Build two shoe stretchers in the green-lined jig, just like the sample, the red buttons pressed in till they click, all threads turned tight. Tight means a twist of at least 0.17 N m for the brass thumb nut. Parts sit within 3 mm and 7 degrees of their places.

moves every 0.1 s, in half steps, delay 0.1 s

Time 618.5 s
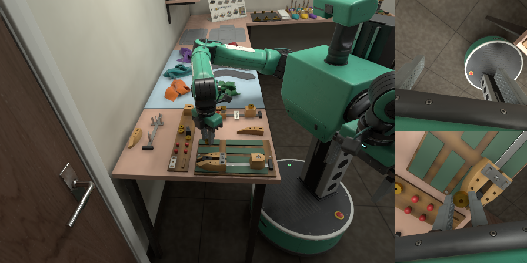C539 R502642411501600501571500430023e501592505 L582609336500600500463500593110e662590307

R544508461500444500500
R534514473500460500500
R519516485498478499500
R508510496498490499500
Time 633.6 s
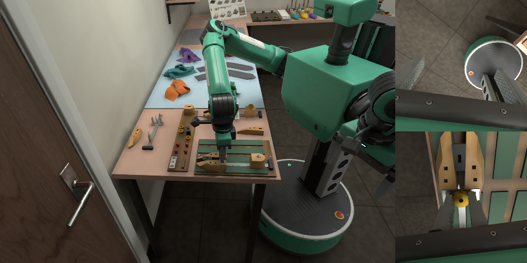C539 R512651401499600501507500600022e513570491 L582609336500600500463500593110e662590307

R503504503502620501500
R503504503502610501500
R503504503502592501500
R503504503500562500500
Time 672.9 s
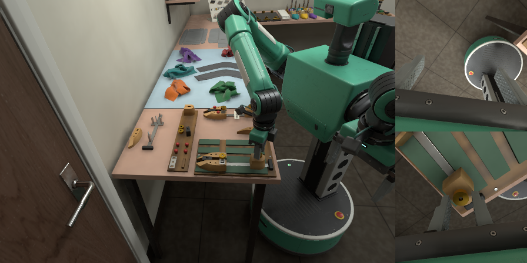C539 R544648398499600501548500588032e530552481 L582609336500600500463500593110e662590307

R501498503500382500500
R501498503498380499500
R501498503498382499500
R501498503500380500500e470544501
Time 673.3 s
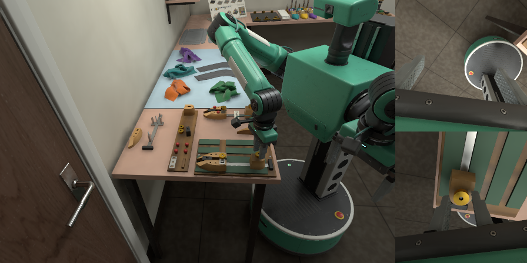C539 R545648398499600501463499593032e521562483 L582609336500600500463500593110e662590307

R501500503500380500500
R502500501500382500500
R501498503500382500500
R499498502500380500500e479540502
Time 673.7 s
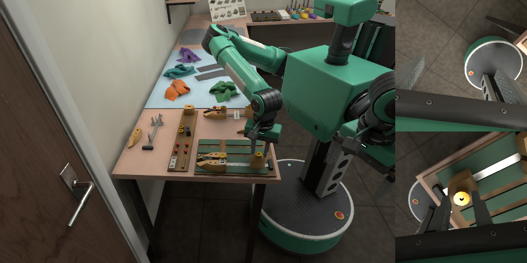C539 R545648398498600501404498529032e515572484 L582609336500600500463500593110e662590307

R499500502500380500500
R501500503500382500500
R501498503500380500500
R501498503500380500500e489532496
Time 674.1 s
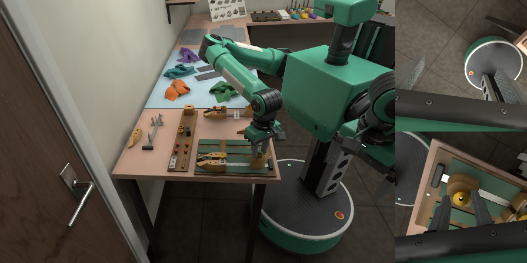C539 R545648398498600501418499443032e510581484 L582609336500600500463500593110e662590307

R501498503500382500500
R501498503500382500500
R501500503500380500500
R501500503502380501500
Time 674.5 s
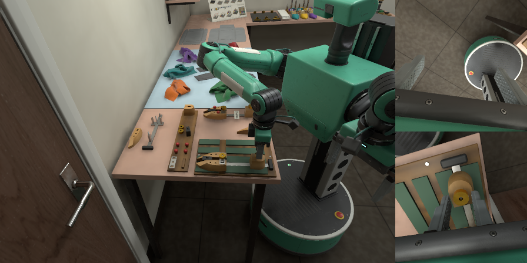C539 R545648398498600501493500400032e508588484 L582609336500600500463500593110e662590307

R502500501502380501500e496524492
R502500501500382500500
R501500503500382500500
R501502504502384501500
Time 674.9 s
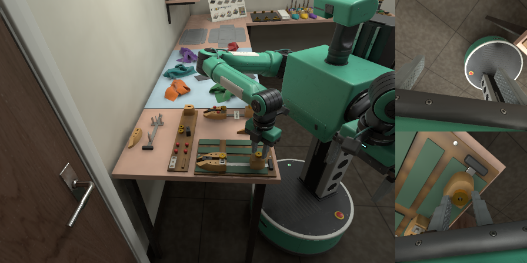C539 R545648397498600501574502432032e506594483 L582609336500600500463500593110e662590307

R501502503502400501500
R501500503500422500468
R501500503500456500500
R501498503500484500500
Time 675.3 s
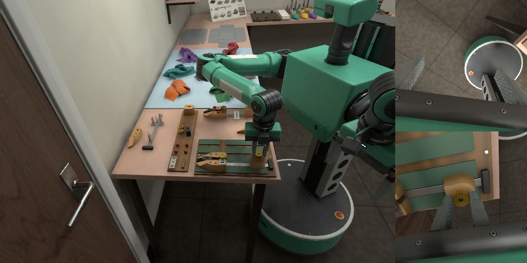C539 R545649398499600501600501493023e506599482 L582609336500600500463500593110e662590307

hold
R501498503500506500500
R501500503500532500500
R501502503500562500500e501488503
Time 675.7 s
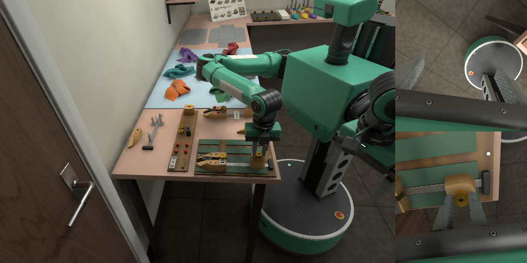C539 R545649398499600501600502492022e505599482 L582609336500600500463500593110e662590307

R501502503500590500500
R501502503500610500500
R501504503498618499500e506476502
R501504503498620499500
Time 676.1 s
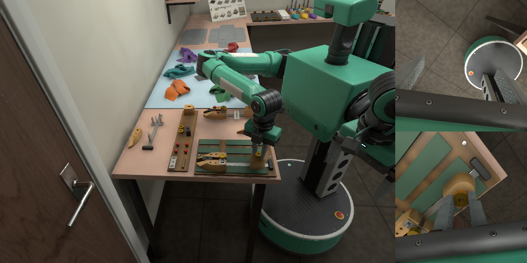C539 R545649398499600501570502429022e506596482 L582609336500600500463500593110e662590307

R501502503500620500500
R501502503500622500500
R502502501499620502500
R502502501499620502500
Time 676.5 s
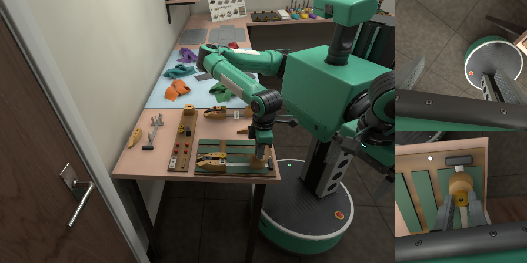C539 R545649398499600501488501401022e507590483 L582609336500600500463500593110e662590307

R502502501500620500500e511468499
R502502501498620499500
R502502501497620501500
R502502501499620502500
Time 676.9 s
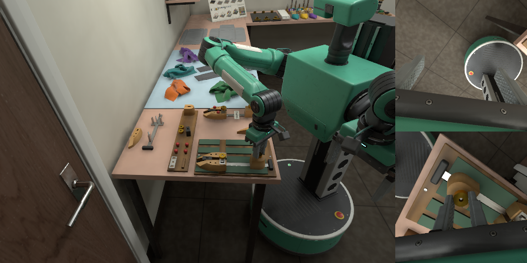C539 R545649398499600501415500448022e510583483 L582609336500600500463500593110e662590307

R502502501499620502500e518464497
R502502501499620502500
R502502501499620502500
R502502501499620502500e524458497
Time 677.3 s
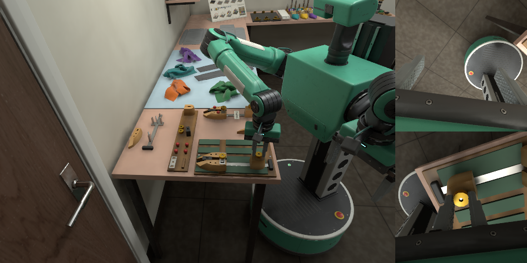C539 R545649398499600501406498534022e513575483 L582609336500600500463500593110e662590307

R502502501499620502500
R502502501499618502500
R501502503499620502500
R501504503500620500500e537454490
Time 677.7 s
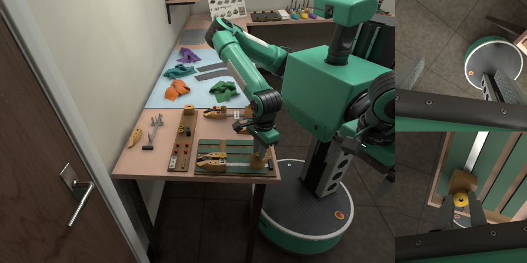C539 R545649398499600501468499595022e518566483 L582609336500600500463500593110e662590307

R501504503500620500500
R501504503502616501500
R501504503502600501500
R501504503499578502500
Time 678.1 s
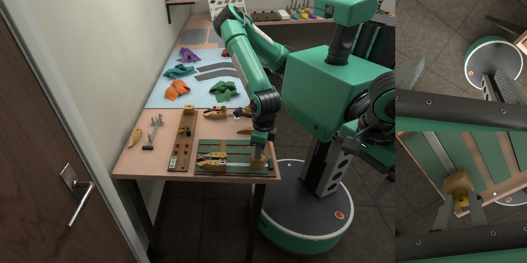C539 R544649398499600501552500585022e527556482 L582609336500600500463500593110e662590307

R501504503499544502500
R501504503500516500500
hold
hold
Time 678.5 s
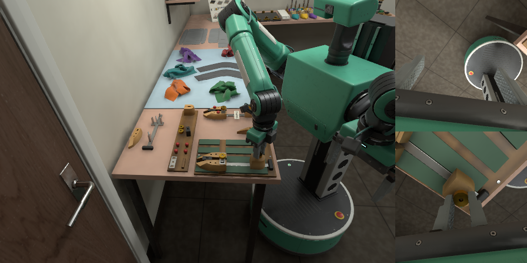C539 R544649398499600501574501568022e531552480 L582609336500600500463500593110e662590307

R501502503500500500510
hold
hold
R501500503
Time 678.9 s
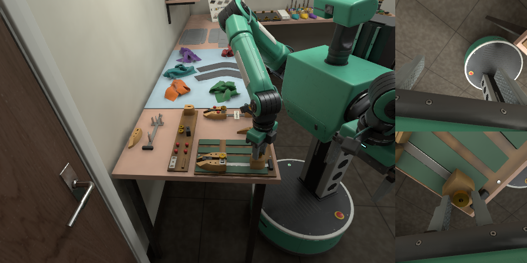C539 R544649398499600501574501567032e531552480 L582609336500600500463500593110e662590307

R501496503500482500500
R501490503500454500500
R499490502500424500500
R501494504500398500500
